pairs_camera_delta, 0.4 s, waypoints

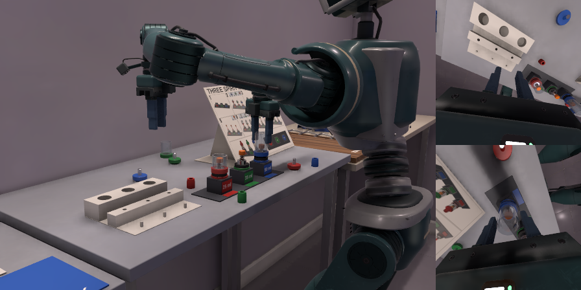R 138 -22 1383, 0 98 22, 59 18 -78, 51. L -150 -54 1087, 0 98 22, 38 -20 90, 31. Base. Camera 406, 0 -98 -22

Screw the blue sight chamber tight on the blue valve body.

R: position x=+0 y=+0 z=+0 rotation rx=+0.3 ry=-50.9 rz=-11.6 | L: position x=+0 y=+0 z=+0 | base forward=+0 left=+0 turn_left=+0.0
